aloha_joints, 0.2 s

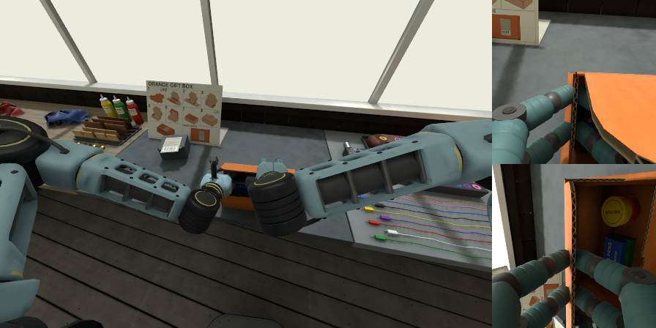R joints 114 22 -101 131 -125 93 112, 445 -23 211, 80 -1 -59, -59 0 -80, 0, tips 19 -9 130, 19 5 130, -19 5 129, -19 -9 131. L joints 109 40 -125 136 -162 80 26, 502 118 136, 90 -2 -44, -1 -100 2, 0, tips 18 7 129, 19 -5 130, -19 -7 130, -19 6 131. Torso joints 678. Base. Head 6 43. Camera 135 10 533, 73 7 -68, 10 -99 0
[1.894, 0.692, -2.188, 2.368, -2.829, 1.403, 0.451, 0.00, 0.018, 0.007, 0.129, 0.019, -0.005, 0.130, -0.019, -0.007, 0.130, -0.019, 0.006, 0.131, 1.984, 0.383, -1.770, 2.290, -2.190, 1.621, 1.950, 0.00, 0.019, -0.009, 0.130, 0.019, 0.005, 0.130, -0.019, 0.005, 0.129, -0.019, -0.009, 0.131, 0.678, 0.000, 0.000, 0.000, 0.100, 0.749]

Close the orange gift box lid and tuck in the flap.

[1.899, 0.690, -2.182, 2.363, -2.807, 1.396, 0.438, 0.00, 0.018, 0.004, 0.128, 0.019, 0.003, 0.127, -0.019, 0.002, 0.126, -0.019, -0.002, 0.126, 1.982, 0.384, -1.772, 2.290, -2.186, 1.618, 1.948, 0.00, 0.019, 0.002, 0.125, 0.019, -0.010, 0.122, -0.019, -0.009, 0.122, -0.019, 0.008, 0.122, 0.678, 0.000, 0.000, 0.000, 0.099, 0.749]
